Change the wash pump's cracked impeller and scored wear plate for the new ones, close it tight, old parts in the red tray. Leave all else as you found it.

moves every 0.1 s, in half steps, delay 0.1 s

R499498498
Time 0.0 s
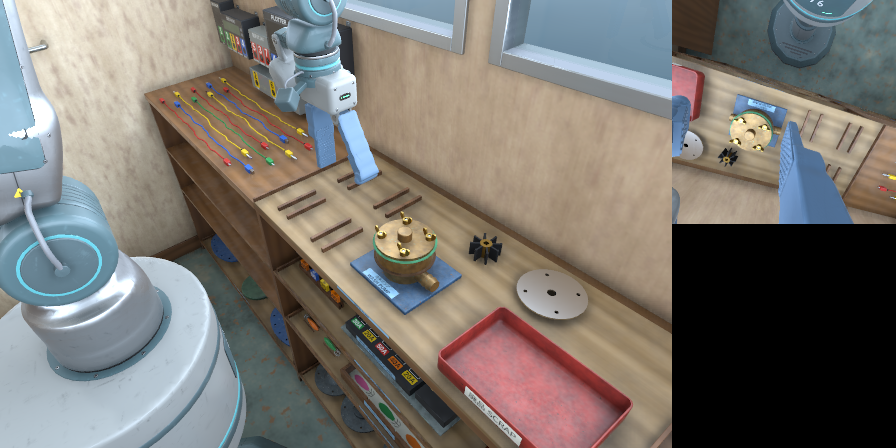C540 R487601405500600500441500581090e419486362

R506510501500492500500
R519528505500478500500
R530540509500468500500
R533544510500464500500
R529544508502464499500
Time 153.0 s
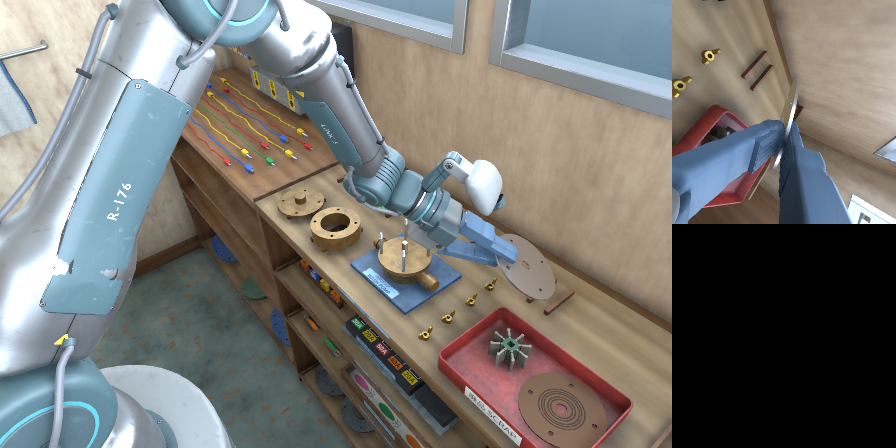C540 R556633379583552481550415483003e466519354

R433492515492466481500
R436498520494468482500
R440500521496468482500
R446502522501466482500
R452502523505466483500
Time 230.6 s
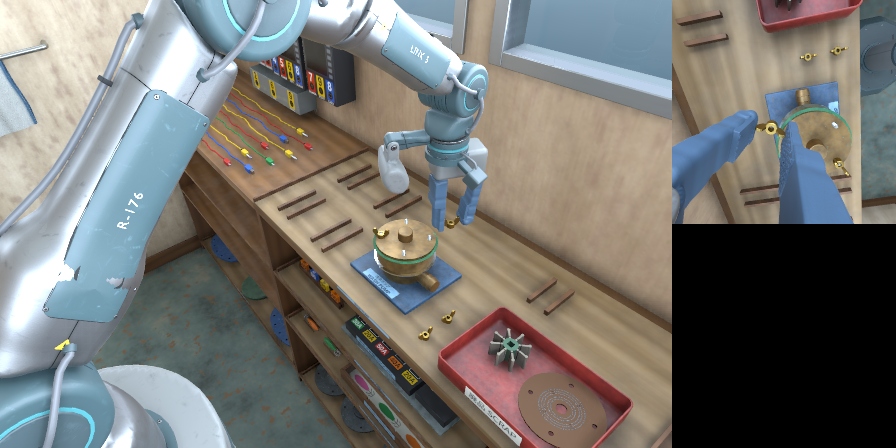C540 R533636405501600499401500488031e473522351

R463510514500512500500
R484506505
hold
R499498498
hold
hold
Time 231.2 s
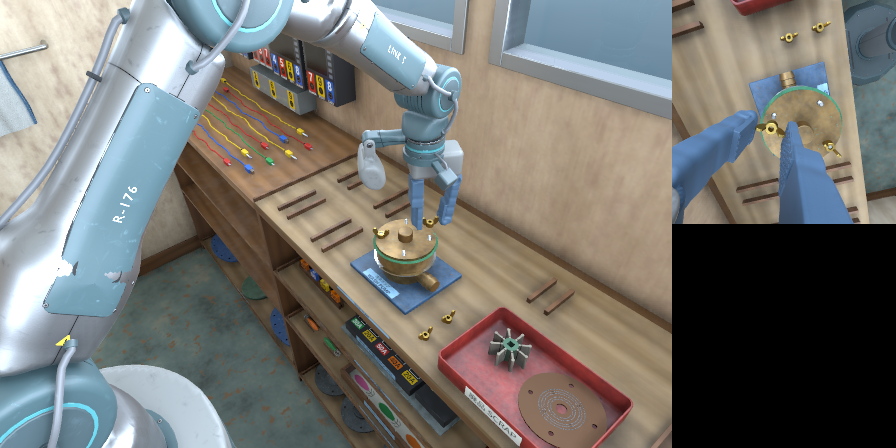C540 R526638409500600499400500495031e469521354

hold
hold
R499496496
hold
R500498497
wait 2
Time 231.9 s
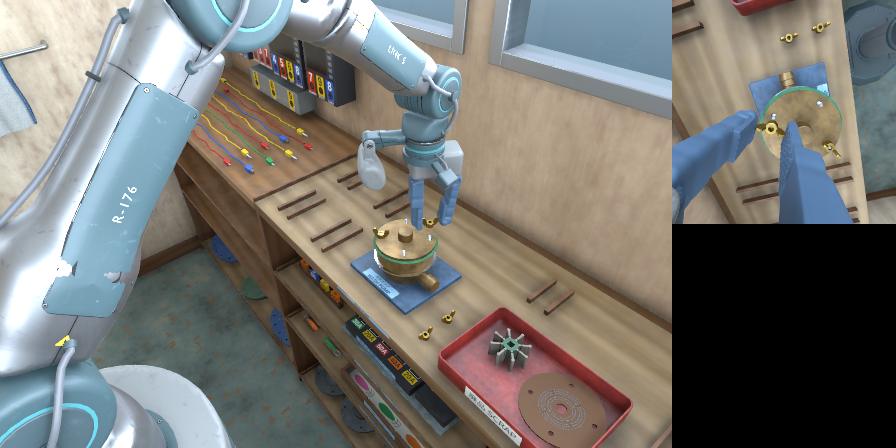C540 R527638408500600499400500495031e469521354

R499506496
R501514494503500500500
R501518494
R499516496
R499512498
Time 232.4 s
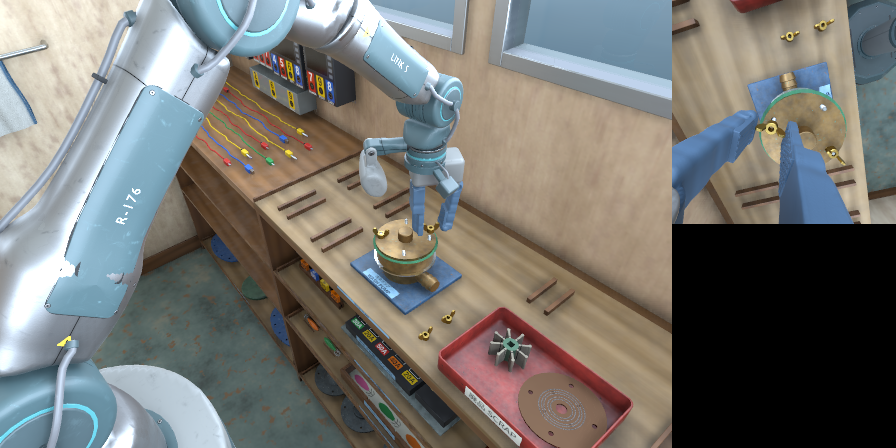C540 R527642408500600500400500495031e471522354

R499508498
R499504498500504500500
R499504498500510500500
R500504500500516500500
R498508501500520500500
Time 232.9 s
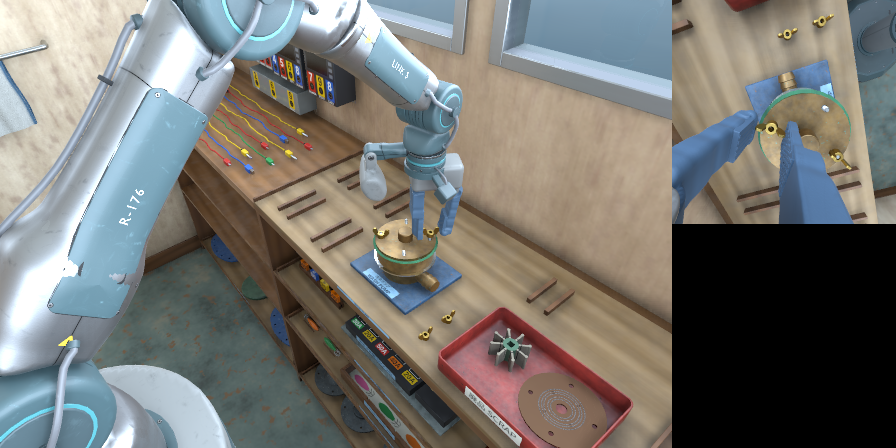C540 R527644408500600500400500500031e471523355

R498508501500522500500
R500508500500522500500
R500508500500514500500
hold
hold
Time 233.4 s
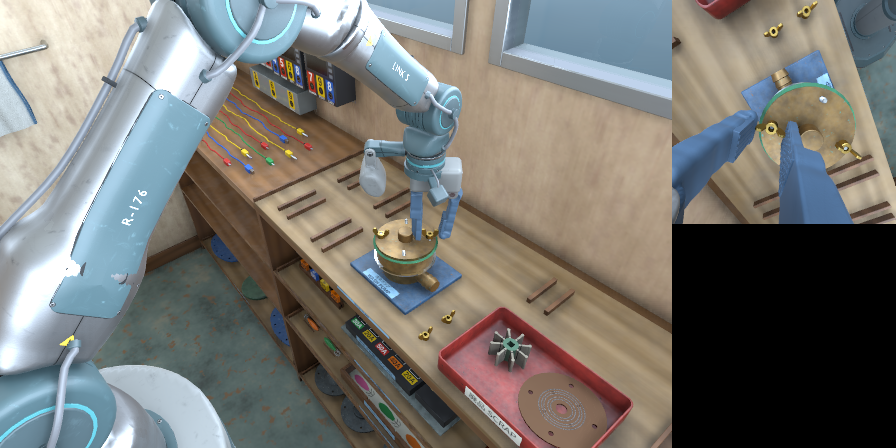C540 R527645409500600500401500516031e472524355

R500500497500500500500
hold
R500500497500500500510
R500498497500500500505
hold
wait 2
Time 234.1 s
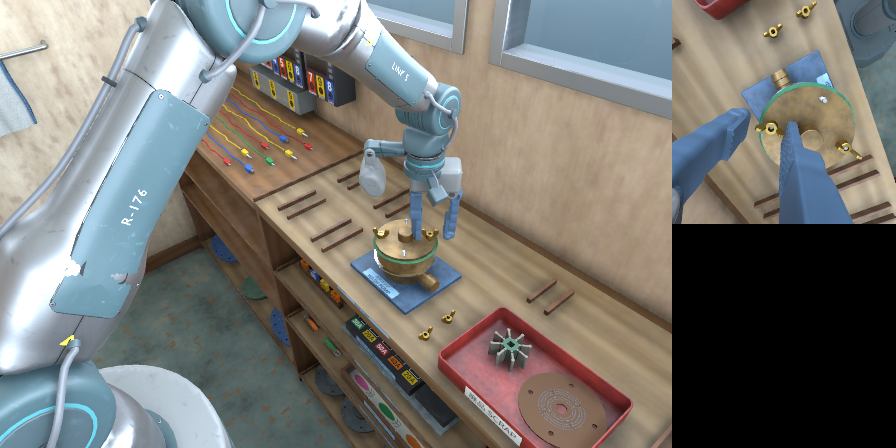C540 R527645409500600500401500516036e472524356

hold
R499498498
R496496498
R492492483
R487482461
R491478446498500501540
R504478443497498502540
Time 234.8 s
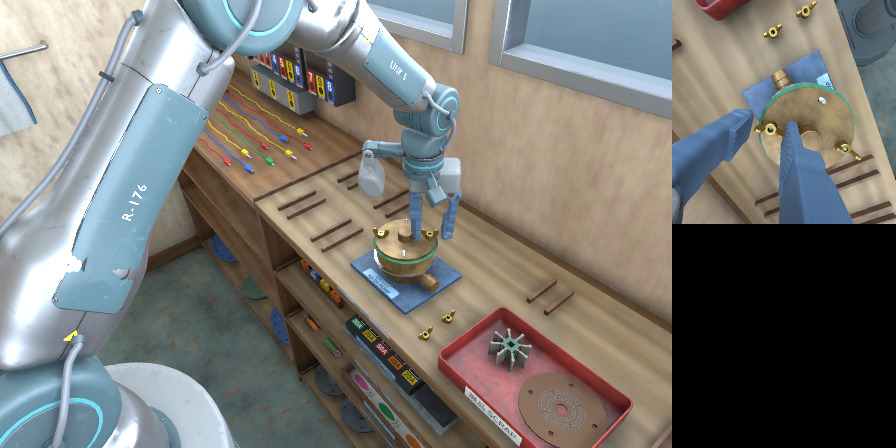C540 R527645408501600501401501517036e470522354

R513480459498498501540
R515484483500498500540
R506500498498500501517
hold
R500500500
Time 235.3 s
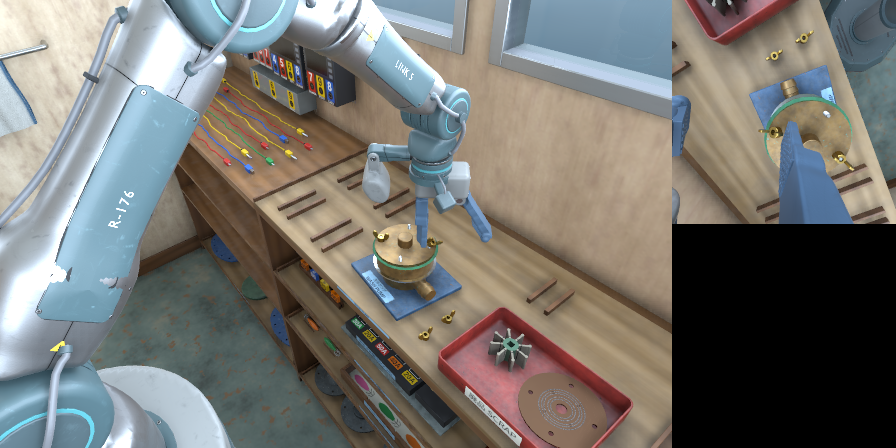C540 R528642401500600500401500516090e471520350

hold
hold
hold
R493496501500506500460
R487494506500514500500
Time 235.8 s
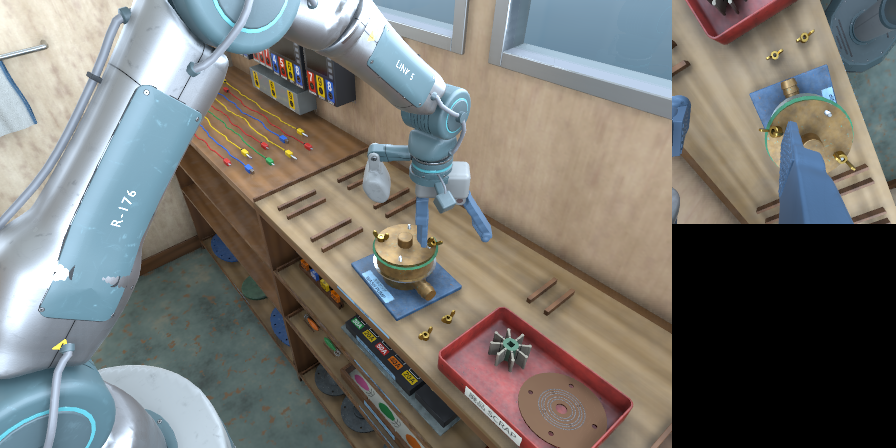C540 R528642401500600500401500517090e471520351

R482492506500516500500
R484492505500514500500
R490494503500510500500
hold
hold
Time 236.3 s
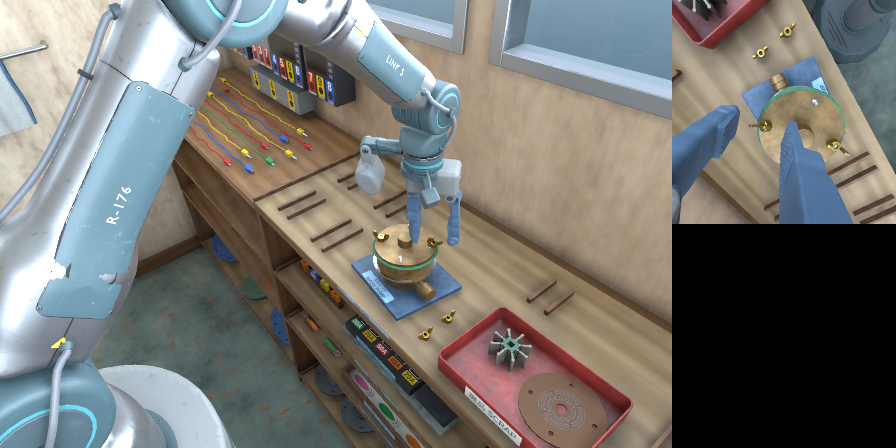C540 R525641403500600500404500528050e469519351

hold
R499482498507494509500
R499466498513488520490
R503470498515484526500
R505484496515484526500
R508494497518484529500
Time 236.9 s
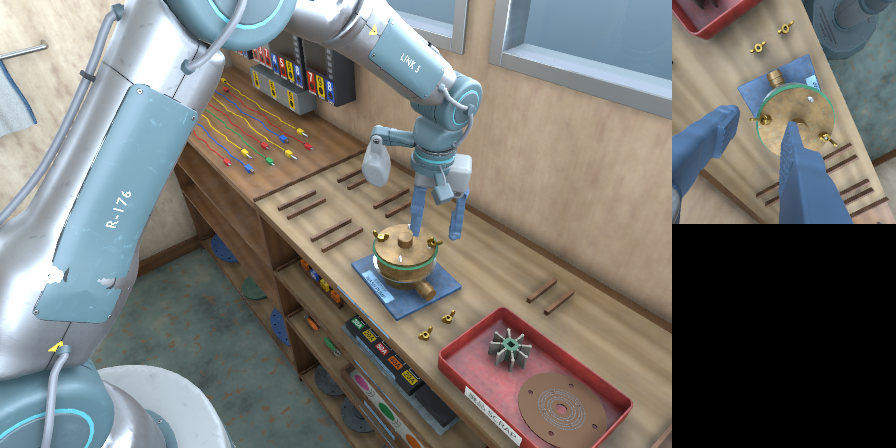C540 R525637403488599507403487521050e472519348

R508496497519482531500
R509500495519482531500
R508500494518482529500
R509500493518482529500
R509500493518482532500
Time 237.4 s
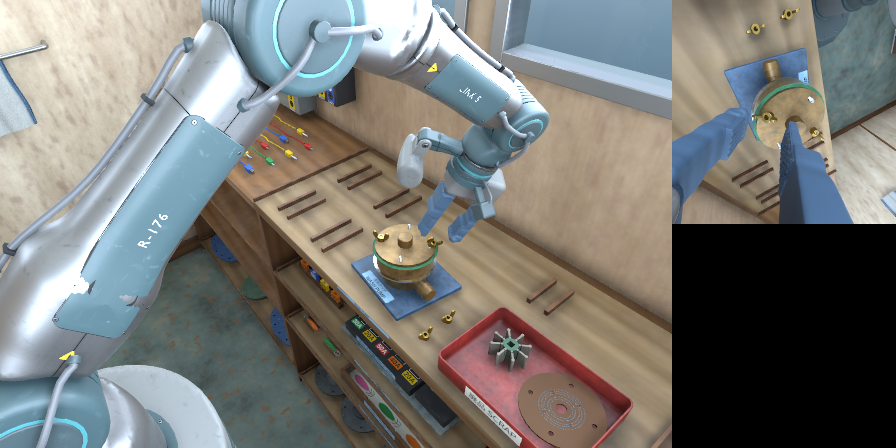C540 R528637402460590518409459501040e485529346

R509500493518482532500
R508500494517482528500
R503498495511490517500
hold
hold
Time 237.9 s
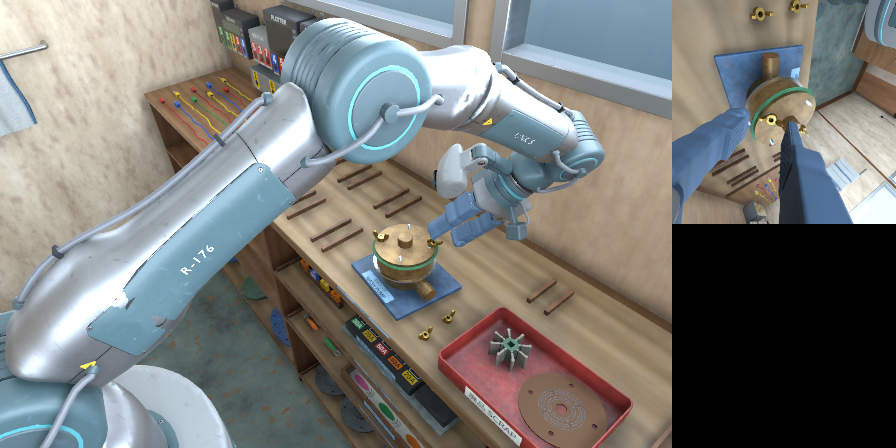C540 R530637400437574522423440480040e497545346

R496498501500500500500
hold
R497500500
R491504502
R485510504500500500497
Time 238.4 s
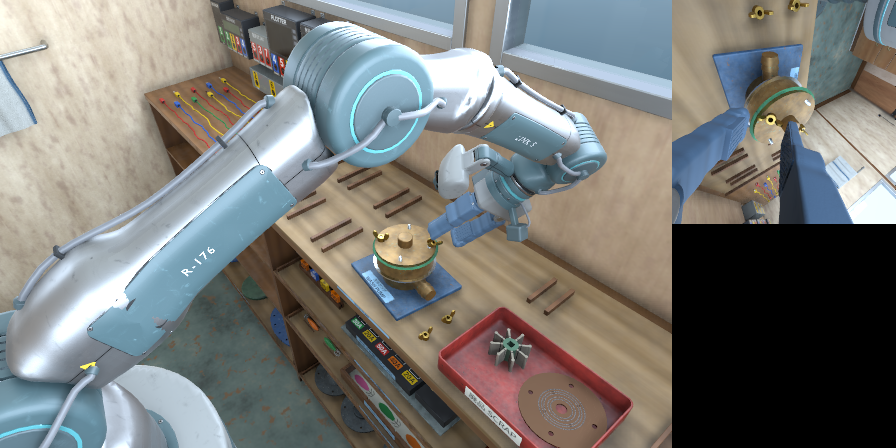C540 R530637400436574522423439480040e497545346

R484512505
R485512504500500500497
R488510501
R491508502
R494506502
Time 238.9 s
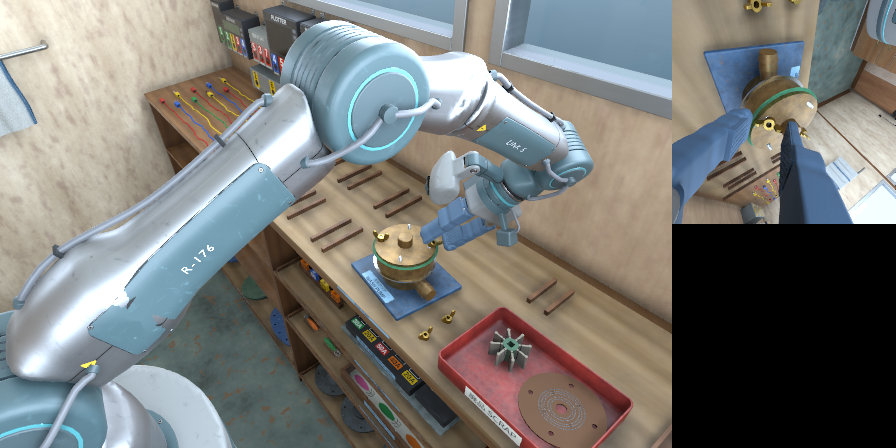C540 R527641401436573522423439480037e497545347

R496504501
hold
hold
R499498498499500498488
hold
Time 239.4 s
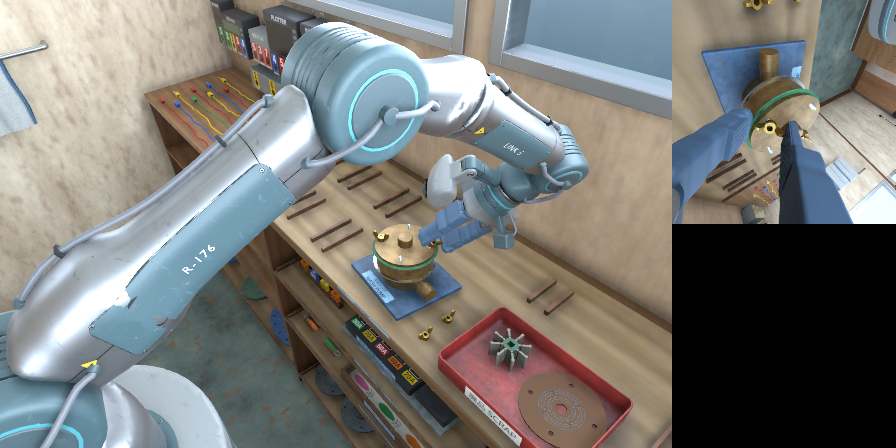C540 R527642402436573522423439480037e497546347

R497498500500500500500
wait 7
R496498501
hold
hold
R494498502497502492500
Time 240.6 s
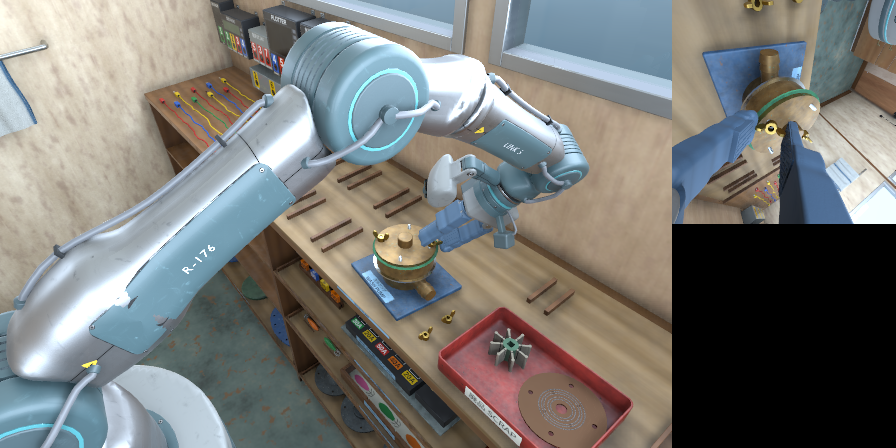C540 R527642402436574522423439480031e496546348

R494498502493504485500
R492498503491506479500
R492498503489506476500
R494498502488508471500
R494496502486508470500
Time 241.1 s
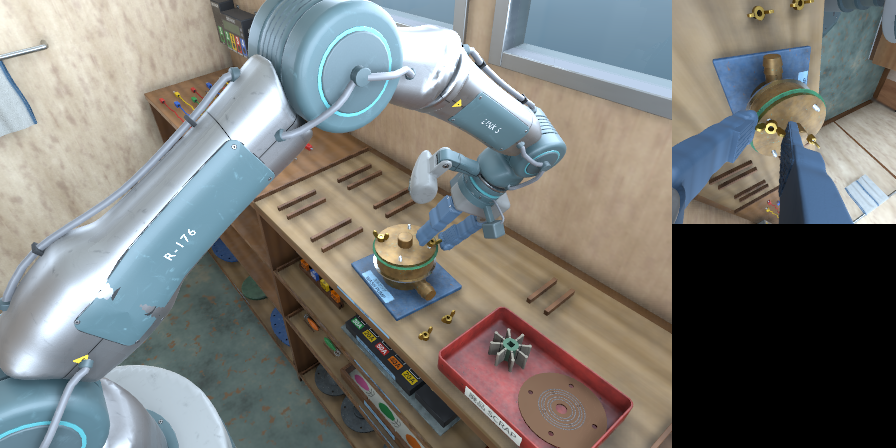C540 R526642403451585518413452489031e491537348

R494496502486508470500
R496496501486508470500
R496492501486510470500
R497488500485510468500
R498486501486508470500
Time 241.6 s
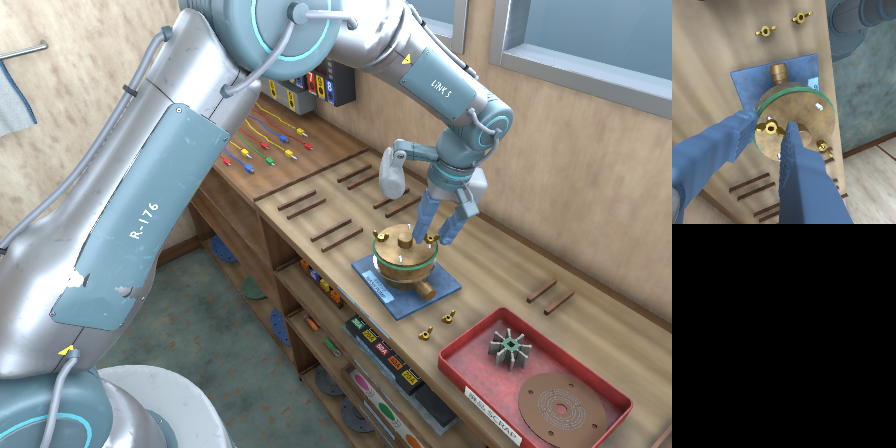C540 R525642403478597510402478501031e479525349

R498486501487506474500
R498484501490506477500
R499484498491504482500
R498488497494502489500
hold
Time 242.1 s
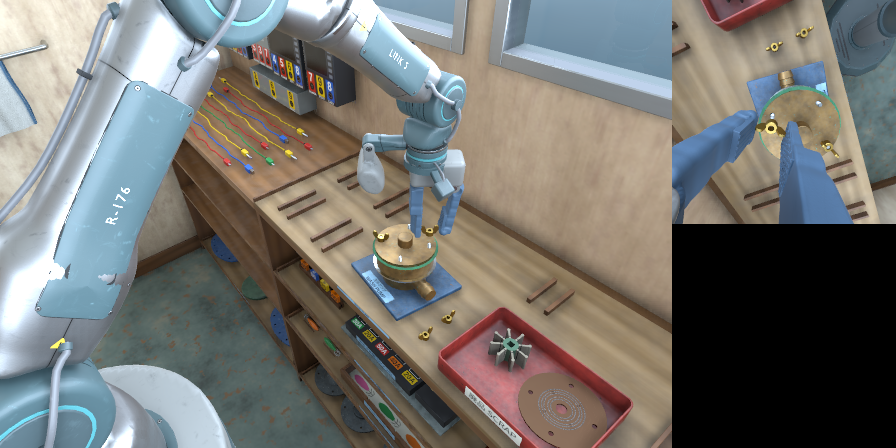C540 R525638404500600500400500507031e469518351

hold
R500498497
hold
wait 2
R499498496
hold
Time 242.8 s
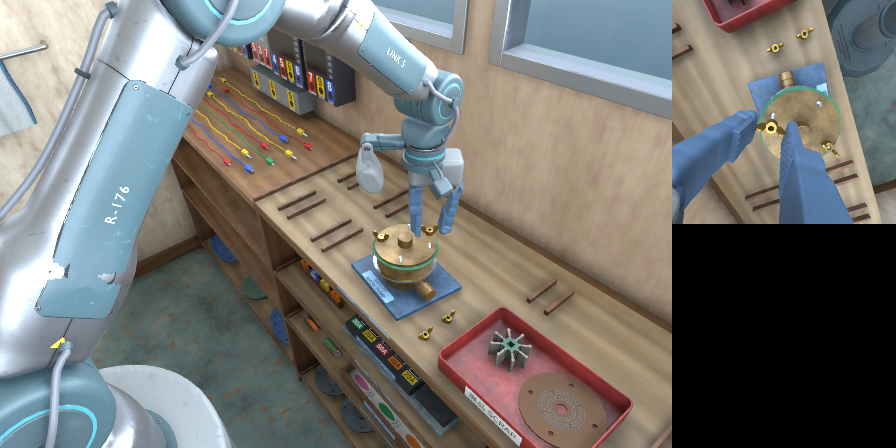C540 R525638404500600500400500507031e469519351

hold
hold
R500506497
R502516499
R502520499
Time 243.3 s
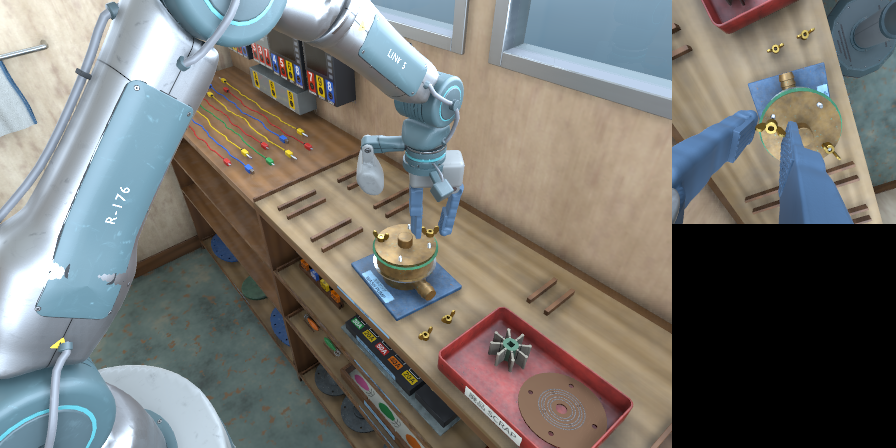C540 R526640403500600500400500507031e469519351

R499516498
R498510497502502499500
R499506498
R499506498500504500500
R497506500500508500500
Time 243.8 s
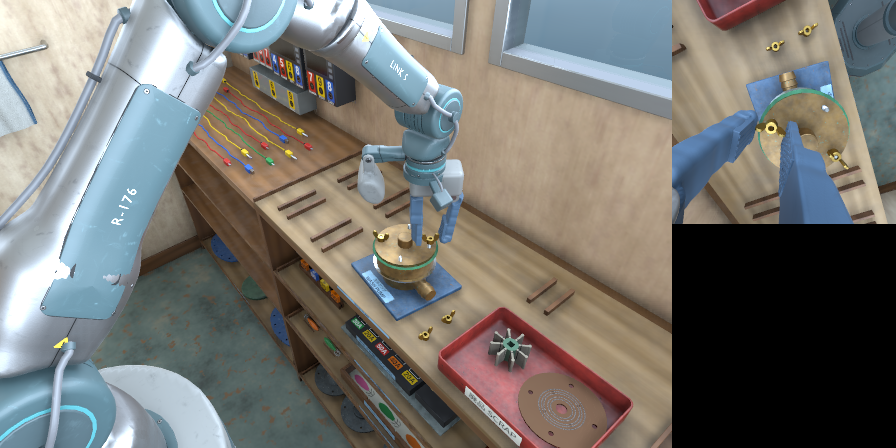C540 R526643403500600500400500509031e470520352

R497506500500514500500
R498508501500520500500
R498508501500524500500
R498508501501522502500
R498508501501514502500
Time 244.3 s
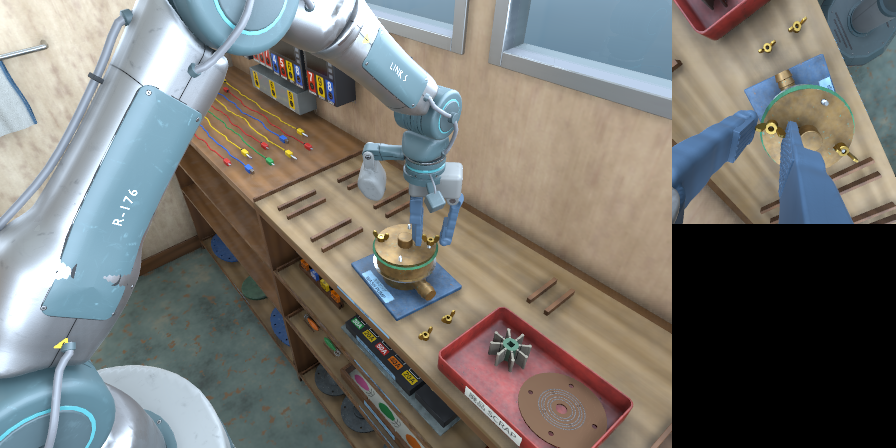C540 R526644404501600500403501526031e471521353

R497508500
hold
hold
R496502498500494503500
R496496498500486503500
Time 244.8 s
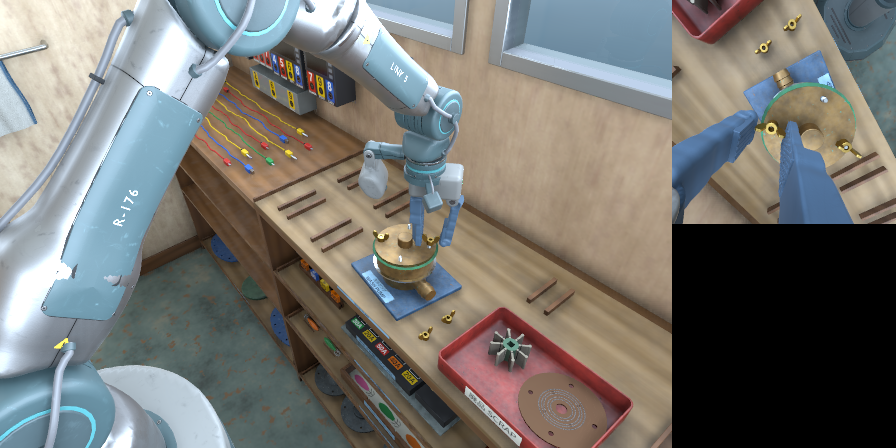C540 R527644404501600500404501528031e471521353

R495492497500474500500
R495486494502466499500
R495490494500476500500
R498494497
hold
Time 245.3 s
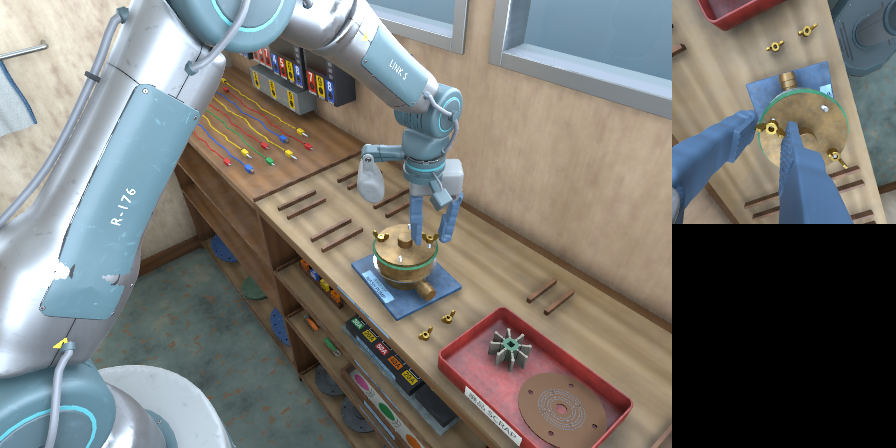C540 R526643403500600500400500508031e470520352

hold
R499498496
hold
R500500497
R499502498
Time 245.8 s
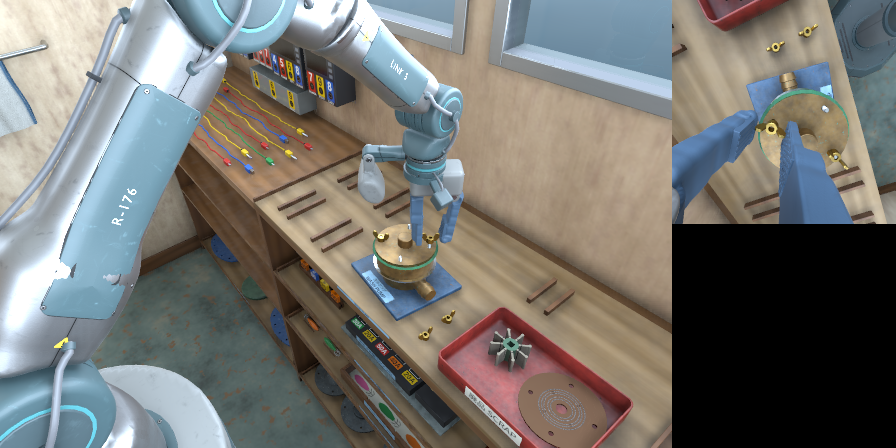C540 R526643403500600500400500508031e470520352

R499502498
R499502498
R499502498500504500500
R499504498500508500500
R497504500500514500500
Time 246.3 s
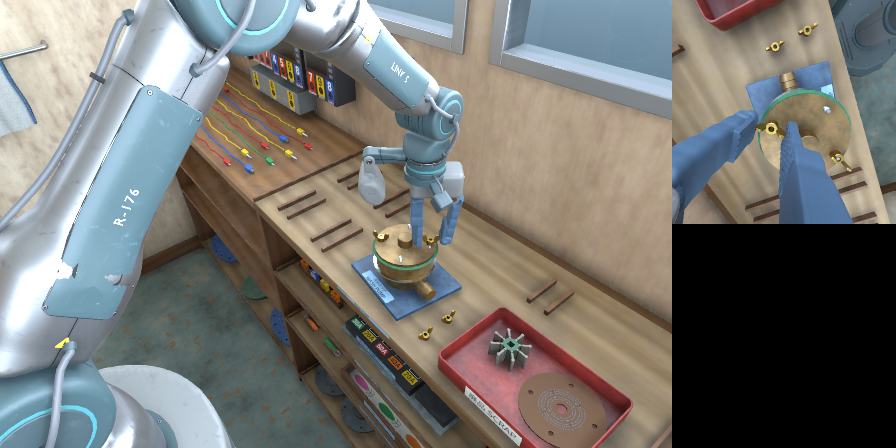C540 R526644403500600500401500510031e471521352

R498506501500520500500
R498506501500524500500
R500506500500522500500
R499506498501514502500
hold
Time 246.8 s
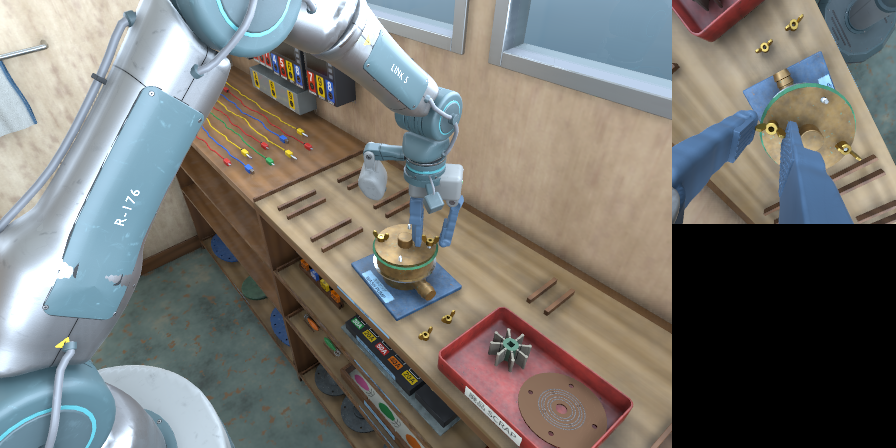C540 R526645404500600500404500527031e471522353

hold
hold
R500496497
R500492497
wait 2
R500494497
R500496497500500500510
R499500496499500498506
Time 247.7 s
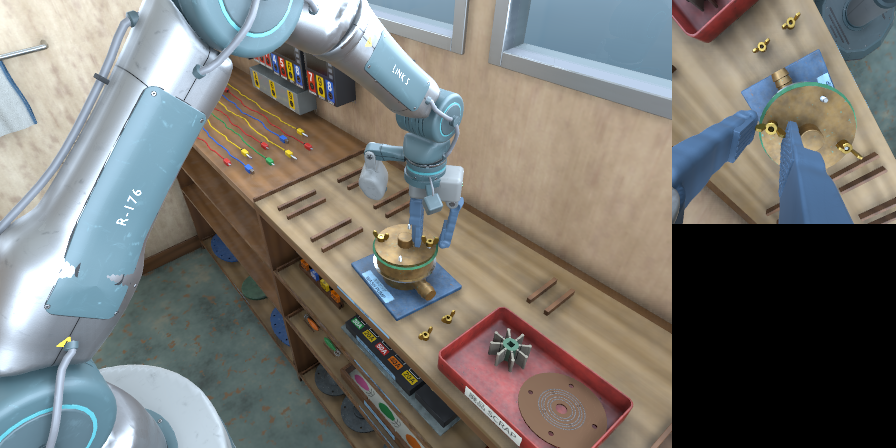C540 R526645404500600500404500529031e471522353

hold
hold
hold
R496498498
R492496493
R485486474
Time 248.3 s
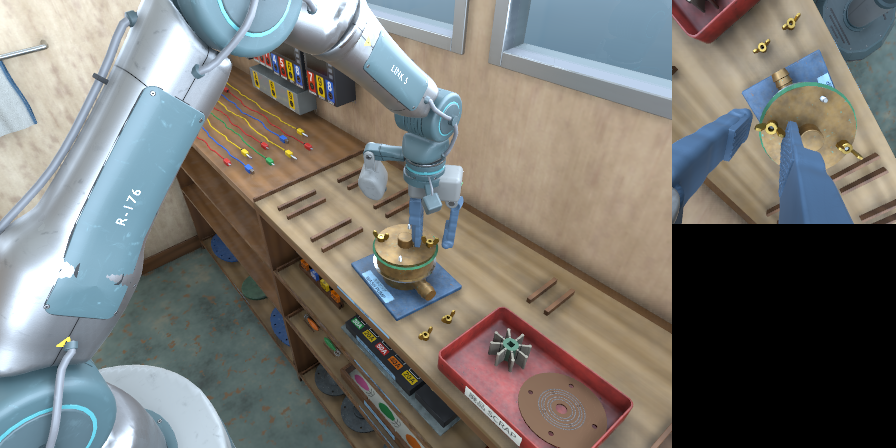C540 R526645404500600500404500529037e471522353

R478478453501500502540
R485478446500498503540
R507484467500498500540
R517500489498500501540
R510502500498500501519
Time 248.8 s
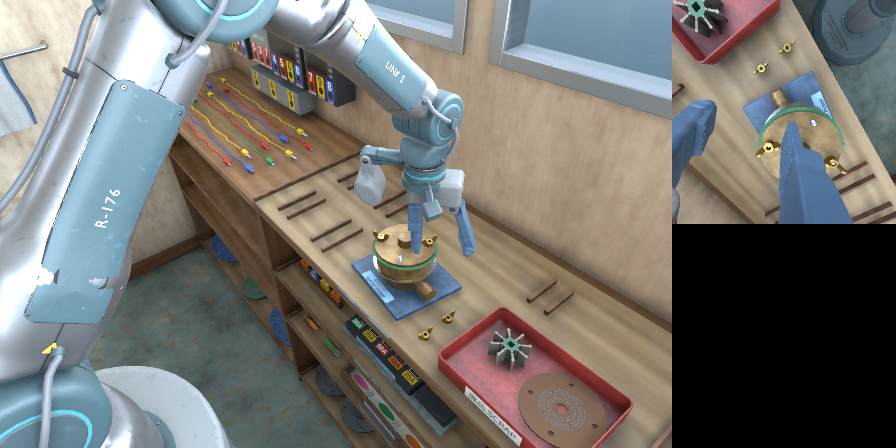C540 R525642396501600501404500528077e469517348

R500498500
hold
hold
hold
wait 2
R501498524
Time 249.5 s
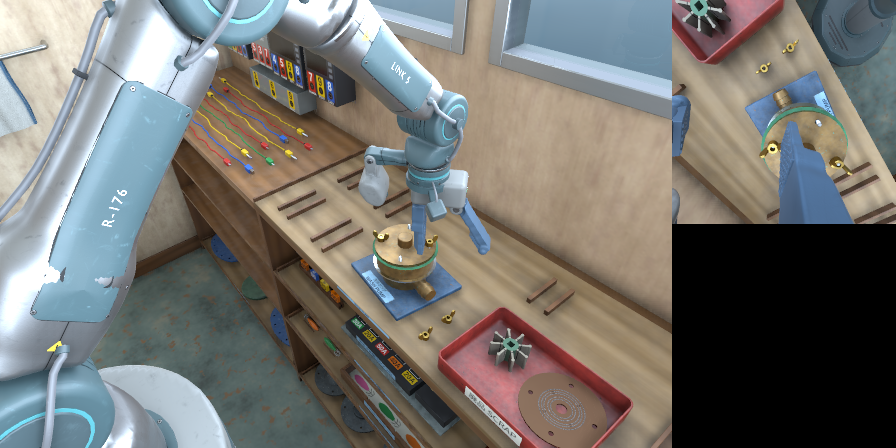C540 R526642396500600500404500528090e470518348

R506498549
R511500560
R521498552
R535498526
R546496494
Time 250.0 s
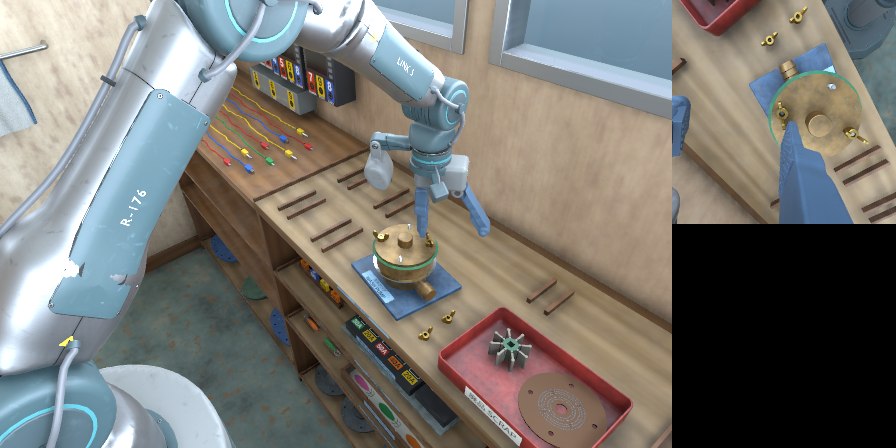C540 R530643408500600499404500528090e472523354

R532496462
R507498444
R485498436
R473498440
R458498467
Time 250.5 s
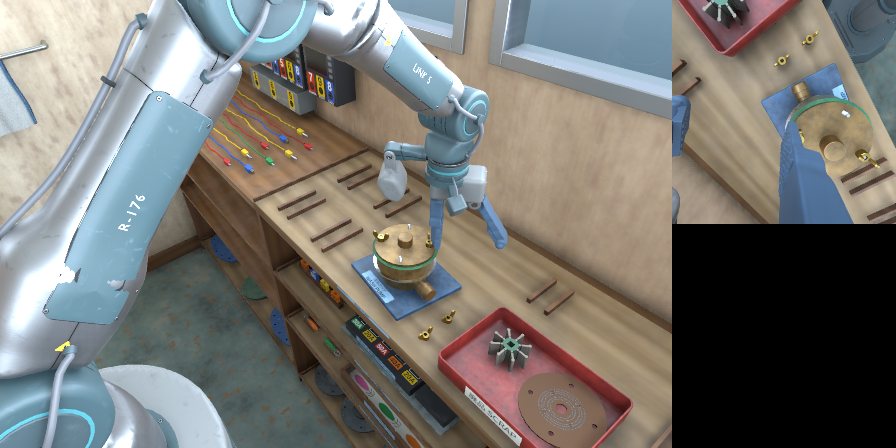C540 R533643397500600500404500528090e474522350

R451496503
R467498536
R489498554
R510500561
R523500555
